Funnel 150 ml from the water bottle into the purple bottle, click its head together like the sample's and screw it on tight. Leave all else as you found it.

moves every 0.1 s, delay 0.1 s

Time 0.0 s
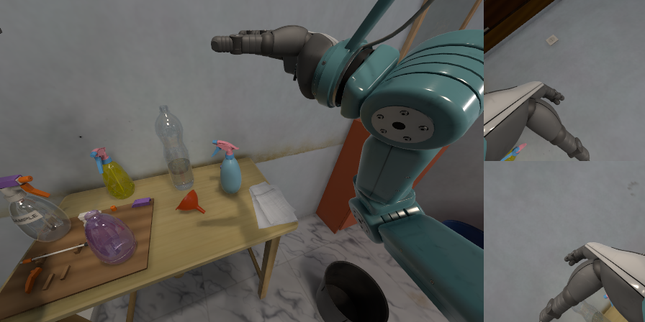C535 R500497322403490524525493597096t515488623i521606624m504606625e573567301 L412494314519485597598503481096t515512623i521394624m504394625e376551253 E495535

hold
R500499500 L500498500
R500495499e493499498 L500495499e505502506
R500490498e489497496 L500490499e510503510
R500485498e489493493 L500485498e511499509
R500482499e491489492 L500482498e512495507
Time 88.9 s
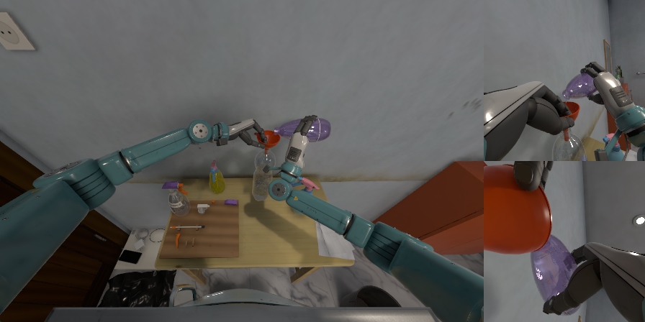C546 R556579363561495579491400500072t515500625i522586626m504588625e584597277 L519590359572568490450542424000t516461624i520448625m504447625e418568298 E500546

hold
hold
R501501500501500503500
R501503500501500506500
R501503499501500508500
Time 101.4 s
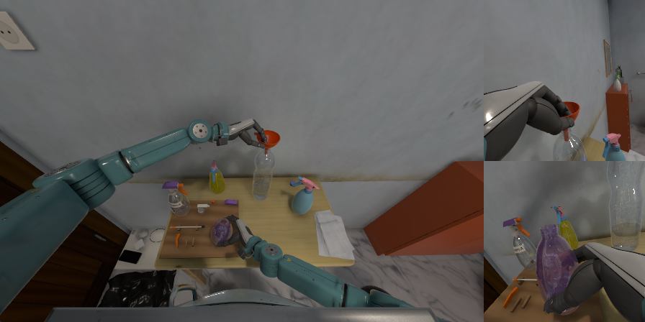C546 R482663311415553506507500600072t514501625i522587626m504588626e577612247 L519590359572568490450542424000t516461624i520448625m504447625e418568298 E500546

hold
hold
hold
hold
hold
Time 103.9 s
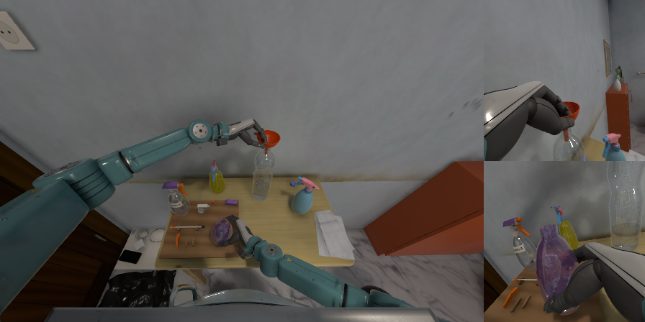C546 R482663311415553506507500600072t514501625i522587626m504588626e577612247 L519590359572568490450542424000t516461624i520448625m504447625e418568298 E500546

hold
R500503500
R500507500
R500508500
R499506500
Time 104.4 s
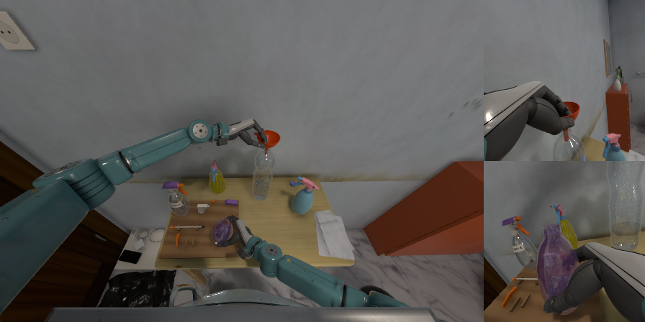C546 R482665311416553506507500600072t514501625i522587626m504588626e576613246 L519590359572568490450542424000t516461624i520448625m504447625e418568298 E500546

R498505500
R497504500
R497503500
R497503500
hold
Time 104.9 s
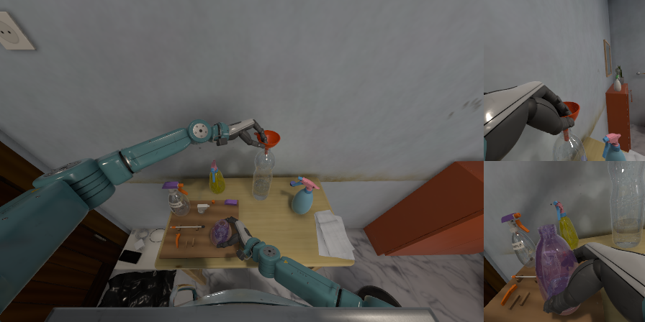C546 R480667311415553506507500600072t515501625i522587626m504588625e572614245 L519590359572568490450542424000t516461624i520448625m504447625e418568298 E500546

hold
hold
hold
hold
hold
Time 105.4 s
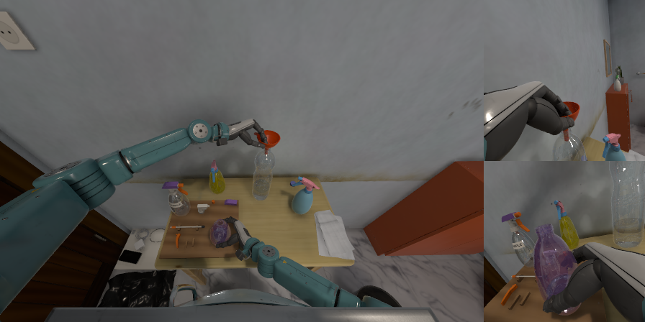C546 R480668311415553506507500600072t516501625i522587626m504588625e572614245 L519590359572568490450542424000t516461624i520448625m504447625e418568298 E500546

hold
Rt500516500i499490500m500494499
Rt500510501i499498501m500498500
Rt499499500i500507501m501506500
Rt499491499i502516499m502514501
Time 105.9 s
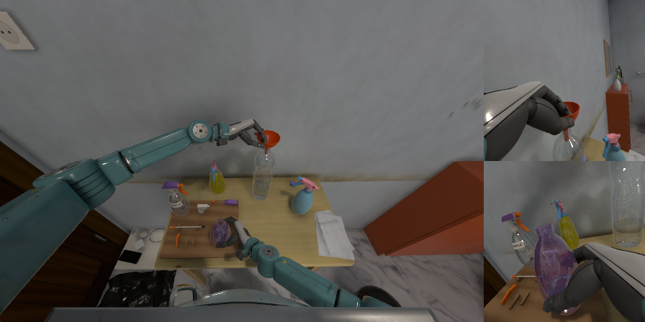C546 R480668311415553506507500600072t516501625i522587626m504588625e572614245 L519590359572568490450542424000t516461624i520448625m504447625e418568298 E500546

Rt499489498m502514500
R500500500t500489498m501512500
Ri500505498
Ri500503499
hold
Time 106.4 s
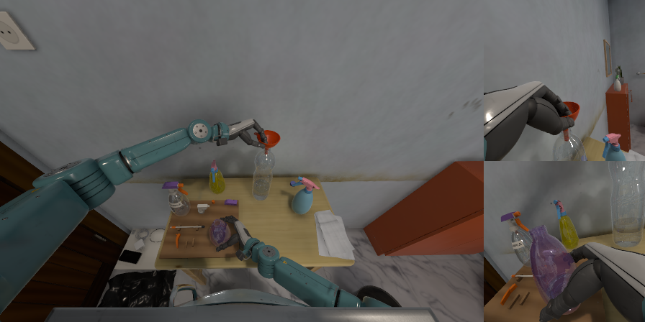C546 R480668311415553506507500600096t515489623i524604625m506606626e572614244 L519590359572568490450542424000t516461624i520448625m504447625e418568298 E500546

hold
hold
hold
hold
hold
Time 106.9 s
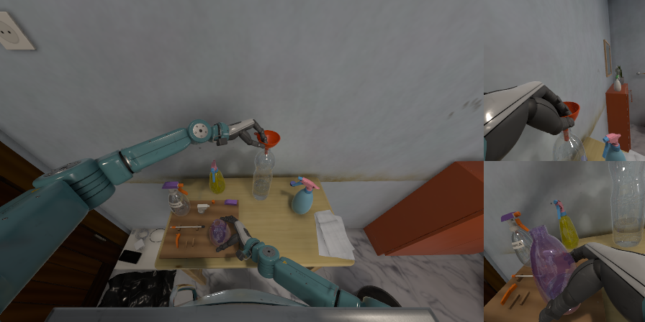C546 R480668311415553506507500600096t515488623i524606624m506606626e572614244 L519590359572568490450542424000t516461624i520448625m504447625e418568298 E500546

hold
hold
hold
hold
hold
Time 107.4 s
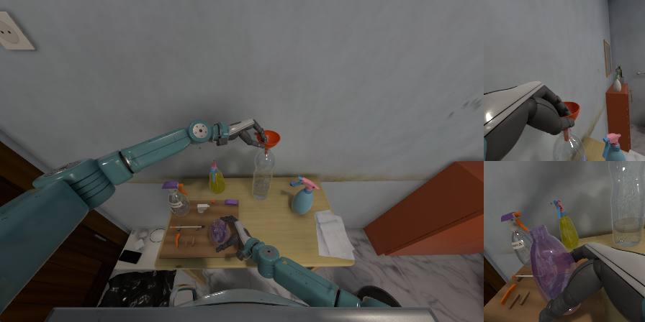C546 R480668311415553506507500600096t515488623i524606624m506606626e572614244 L519590359572568490450542424000t516461624i520448625m504447625e418568298 E500546

hold
hold
hold
hold
hold
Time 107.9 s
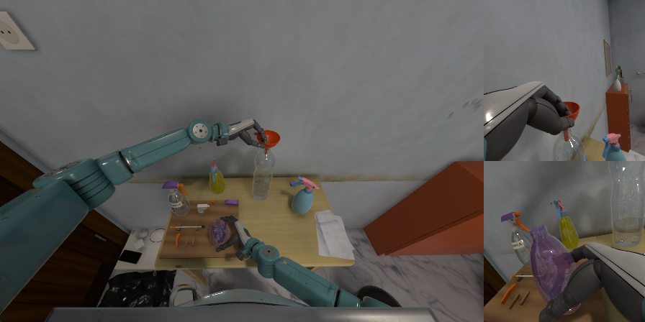C546 R480668311415553506507500600096t515488623i524606624m506606626e572614244 L519590359572568490450542424000t516461624i520448625m504447625e418568298 E500546

hold
hold
hold
hold
hold
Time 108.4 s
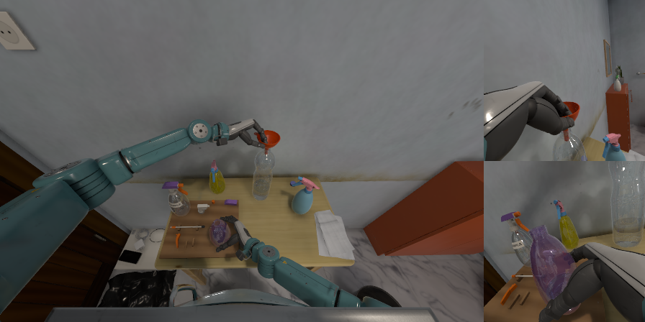C546 R480668311415553506507500600096t515488623i524606624m506606626e572614244 L519590359572568490450542424000t516461624i520448625m504447625e418568298 E500546

hold
hold
hold
hold
hold
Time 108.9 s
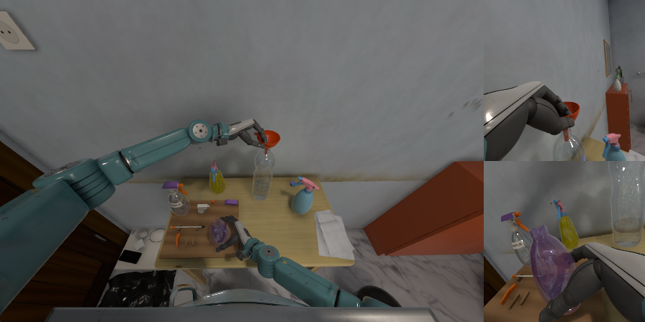C546 R480668311415553506507500600096t515488623i524606624m506606626e572614244 L519590359572568490450542424000t516461624i520448625m504447625e418568298 E500546

R510493500 L500491500
R520485499 L500482500
R528479498 L500477500
R531477497e542486507 L500476500
R538478498e544483504 L499475497499498500500
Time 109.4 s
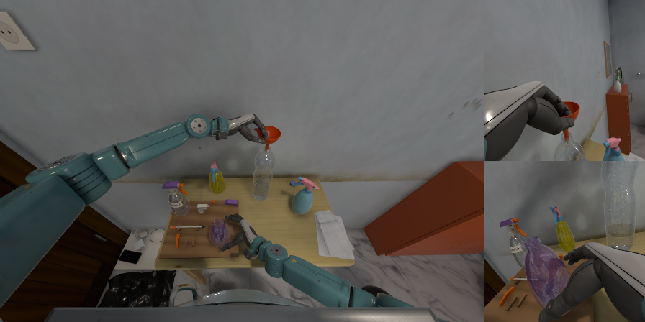C546 R487663311416553506507500600096t515488623i524606624m506606626e582612246 L519584359572568490450542424000t516461624i520448625m504447625e417565299 E500546

R543481499e542481498 L498477494498496501500
R539487500e534483494 L496490488497493501500e485476500
R533491500e525486493 L495504482496491501500e483489495
R529494500e521488492 L494512478494491500500e485509491
R533493500e523487491 L494514474492488501500e488534485
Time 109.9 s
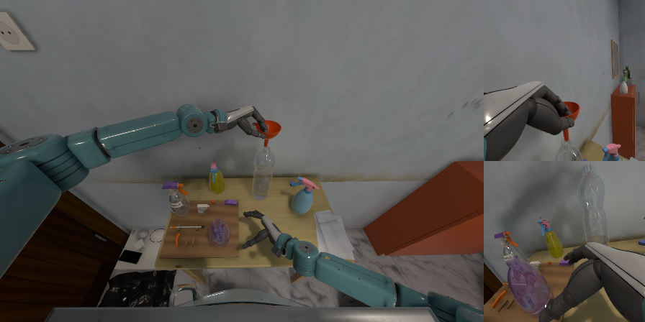C546 R504654309416553506507500600096t515488623i524606624m506606626e598603244 L515577353572569494456538419000t516461624i520448625m504447625e408554299 E500546

R542492500e526483487 L491521466490482502500e490552477
R549490500e528480483 L489527463489478501500
R552489500e525479480 L490533464487477498500
R548490500 L496541471485479496500
R540492500 L503549480485482493500
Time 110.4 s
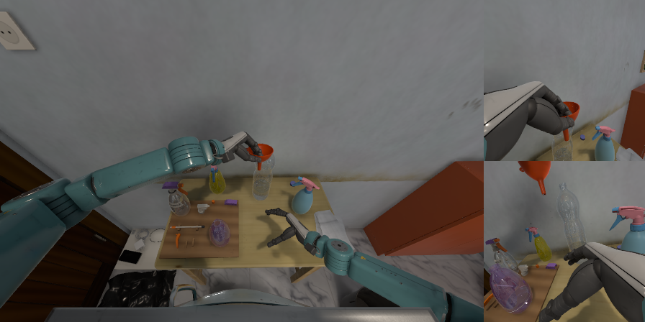C546 R529649310416553506507500600096t515488623i524606624m506606626e615593239 L513589337572569504485522404000t516461624i520448625m504447625e406577288 E500546

R528495500 L508554489485485491500
R514497500 L510556493484487490500e518535473
L511555495485488490500e519530475
L512554495485488490500e521528473
L512554495484487490500e524526473
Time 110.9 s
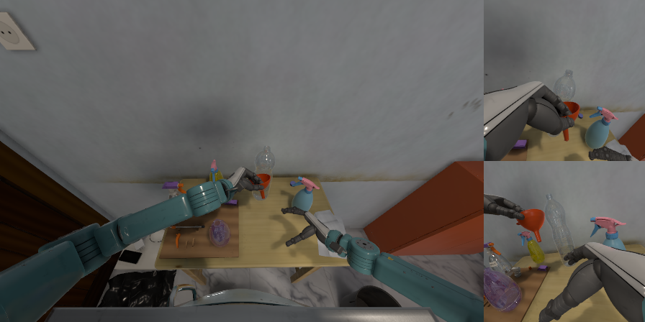C546 R542647310415553506507500600096t515488623i524606624m506606626e620588234 L517616331581559507513494401000t516461624i520448625m504447625e415598273 E500546

L513554497482486491500e529522477
L515550500480484494500e534517485
L516543505477483498500e537508499
L516536508476482501500e540502507
L515531510476483503500
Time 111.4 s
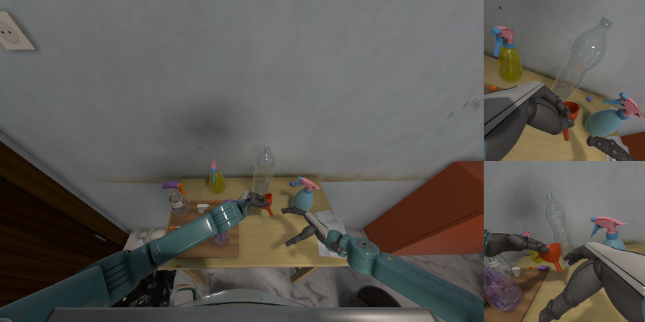C546 R542647310415553506507500600096t515488623i524606624m506606626e620588234 L524642331586550511535458416000t516461624i520448625m504447625e431607264 E500546

L514529508478485503500
L511526507483488503500e533493511
L507525504489492502500e521491512
L503526502495496501500e511492510
L500522501e505495507
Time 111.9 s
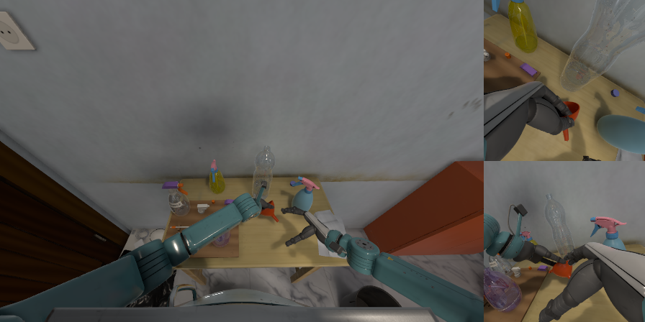C546 R542647310415553506507500600096t515488623i524606624m506606626e620588234 L530658335581557513554436446000t516461624i520448625m504447625e449605270 E500546

L499512500
hold
hold
hold
hold
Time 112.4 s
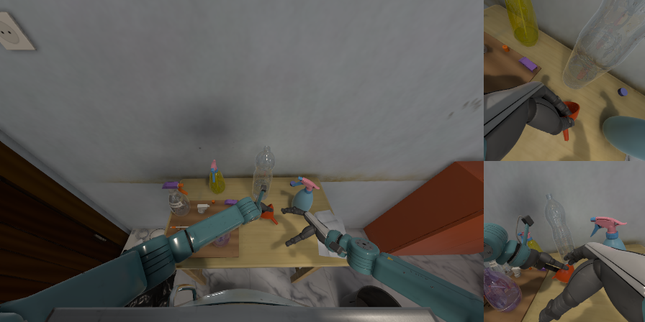C546 R542647310415553506507500600096t515488623i524606624m506606626e620588234 L530664335581558513555435447000t516461624i520448625m504447625e450604272 E500546

hold
hold
hold
hold
hold
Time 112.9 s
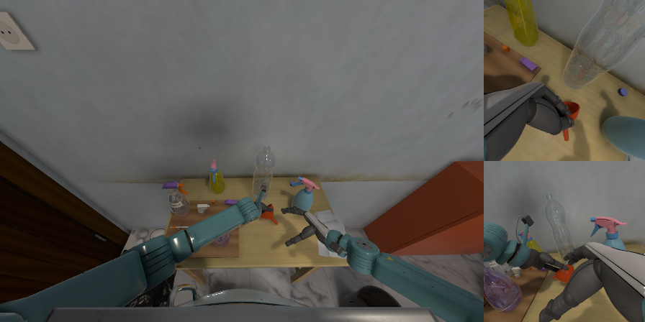C546 R542647310415553506507500600096t515488623i524606624m506606626e620588234 L530664335581558513555435447000t516461624i520448625m504447625e450604272 E500546

hold
hold
hold
hold
hold
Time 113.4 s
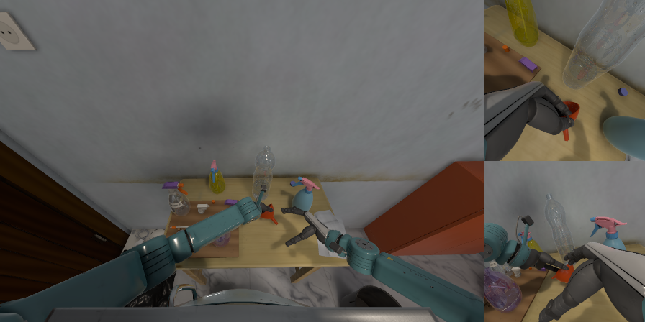C546 R542647310415553506507500600096t515488623i524606624m506606626e620588234 L530664335581558513555435447000t516461624i520448625m504447625e450604272 E500546

hold
hold
hold
hold
hold
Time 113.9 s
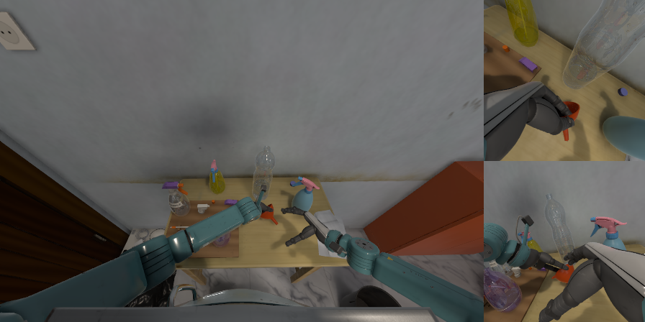C546 R542647310415553506507500600096t515488623i524606624m506606626e620588234 L530664335581558513555435447000t516461624i520448625m504447625e450604272 E500546

L499505500500500501500
L499511499e502499502
L499513499501499501500e501498503
L499510500e501498503
L499506500e501498502
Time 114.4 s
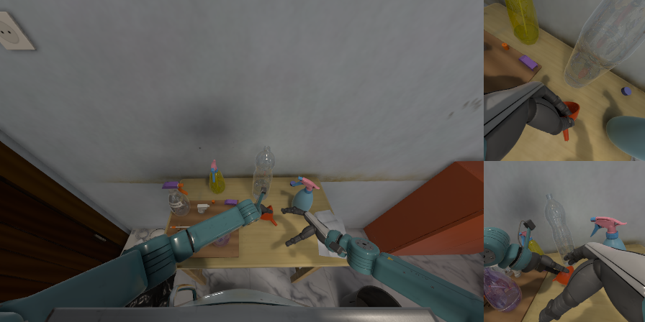C546 R542647310415553506507500600096t515488623i524606624m506606626e620588234 L530667335580559514556436447000t516461624i520448625m504447625e450603272 E500546

hold
hold
hold
hold
hold
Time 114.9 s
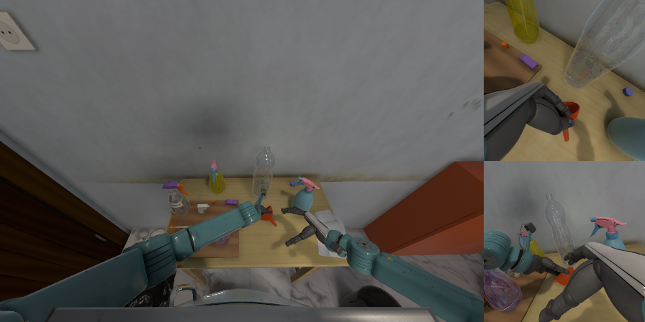C546 R542647310415553506507500600096t515488623i524606624m506606626e620588234 L530669335580558514556436447000t516461624i520448625m504448625e451603273 E500546

hold
hold
hold
hold
hold
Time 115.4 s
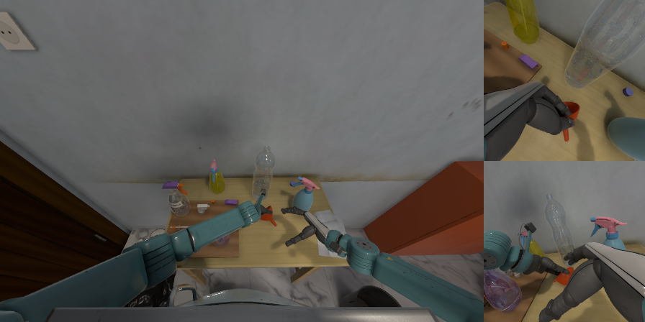C546 R542647310415553506507500600096t515488623i524606624m506606626e620588234 L530669335580558514556436447000t516461624i520448625m504448625e451603273 E500546

hold
hold
hold
hold
hold
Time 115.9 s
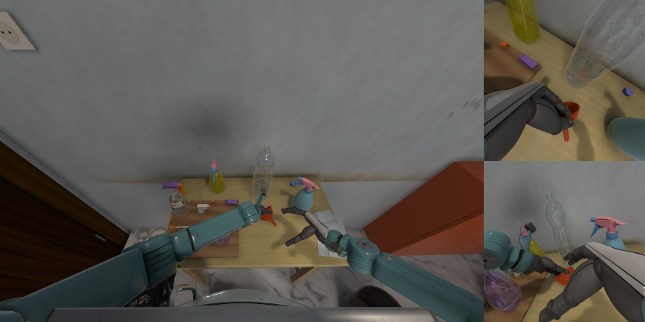C546 R542647310415553506507500600096t515488623i524606624m506606626e620588234 L530669335580558514556436447000t516461624i520448625m504448625e451603273 E500546

hold
hold
hold
hold
hold
